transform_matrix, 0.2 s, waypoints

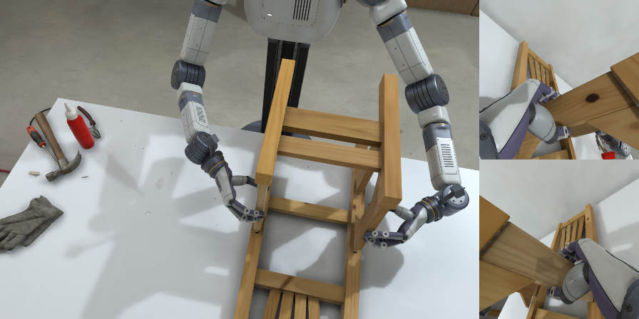R 660 29 983, -1 98 -19, 99 -2 -12, 60, tips 11 9 124, 20 83 125, 3 86 126, -14 89 122, -28 80 109. L 656 313 989, -2 -100 0, -99 2 13, 63, tips 12 -11 124, 19 -90 128, 3 -88 126, -14 -91 122, -29 -88 110. Base. Camera 1133 70 1887, -54 -12 -83, -22 98 0
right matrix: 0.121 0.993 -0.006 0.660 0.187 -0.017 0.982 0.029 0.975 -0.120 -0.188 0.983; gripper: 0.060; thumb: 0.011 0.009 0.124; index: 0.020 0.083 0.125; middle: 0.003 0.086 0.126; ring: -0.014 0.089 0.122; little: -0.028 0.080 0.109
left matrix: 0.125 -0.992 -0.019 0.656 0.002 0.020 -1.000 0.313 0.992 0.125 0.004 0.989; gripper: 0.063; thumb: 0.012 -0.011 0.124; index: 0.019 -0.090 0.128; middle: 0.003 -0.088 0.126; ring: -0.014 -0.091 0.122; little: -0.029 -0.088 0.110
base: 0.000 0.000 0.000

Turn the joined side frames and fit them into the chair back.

right matrix: 0.192 0.981 -0.010 0.660 0.184 -0.026 0.983 0.029 0.964 -0.190 -0.186 0.979; gripper: 0.045; thumb: 0.031 0.065 0.103; index: 0.019 0.055 0.120; middle: 0.003 0.067 0.122; ring: -0.015 0.079 0.122
left matrix: 0.196 -0.980 -0.018 0.656 -0.001 0.019 -1.000 0.313 0.981 0.196 0.003 0.985; gripper: 0.047; thumb: 0.030 -0.066 0.103; index: 0.018 -0.075 0.128; middle: 0.003 -0.067 0.122; ring: -0.014 -0.083 0.122; little: -0.029 -0.087 0.110
